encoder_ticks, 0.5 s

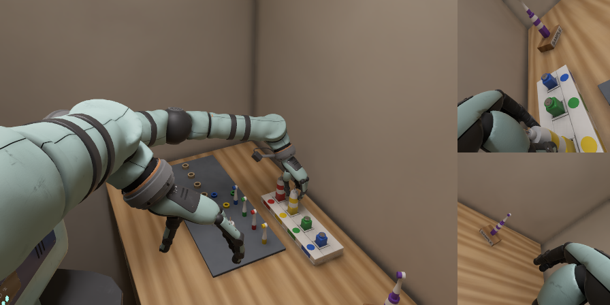R joints 135 39 -89 121 -116 93 -98, 342 33 1205, 0 0 -100, 100 0 0, 81, tips 13 -10 103, 18 89 104, 3 90 105. L joints 40 65 -36 44 132 -70 -48, 517 539 899, -1 -1 -100, -82 57 0, 12, tips 18 -22 104, 13 -55 105, 6 -38 57. Torso joints 314. Base. Camera 423 -310 1586, -10 84 -54, 99 10 -2
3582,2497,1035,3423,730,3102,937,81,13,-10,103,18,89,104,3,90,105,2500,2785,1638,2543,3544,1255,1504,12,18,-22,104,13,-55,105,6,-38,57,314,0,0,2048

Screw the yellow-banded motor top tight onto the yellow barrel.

3582,2497,1035,3423,730,3102,937,81,13,-10,103,18,89,104,3,90,105,2501,2785,1638,2542,3544,1254,1504,0,11,-40,100,17,-39,100,6,-38,58,314,0,0,2048
